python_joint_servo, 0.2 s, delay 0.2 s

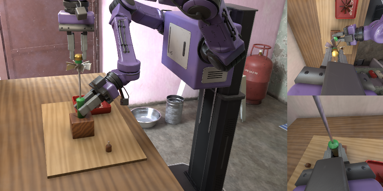R joints 113 -16 59 84 29 65 -87, 548 205 98, 82 29 -50, 33 -94 0, 21. L joints 139 29 51 77 -12 -111 -30, 549 205 276, 0 1 -100, -99 16 0, 24. Torso joints 657. Base. Camera 633 1028 521, -31 -86 -41, -95 31 5
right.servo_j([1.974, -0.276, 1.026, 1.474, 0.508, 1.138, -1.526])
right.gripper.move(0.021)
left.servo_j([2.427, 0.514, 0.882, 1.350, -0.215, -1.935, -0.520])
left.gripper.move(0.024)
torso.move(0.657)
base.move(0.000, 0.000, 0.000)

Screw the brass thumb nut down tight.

right.servo_j([1.973, -0.275, 1.027, 1.472, 0.514, 1.135, -1.531])
right.gripper.move(0.000)
left.servo_j([2.260, 0.601, 1.154, 1.350, -0.316, -2.105, -1.344])
left.gripper.move(0.000)
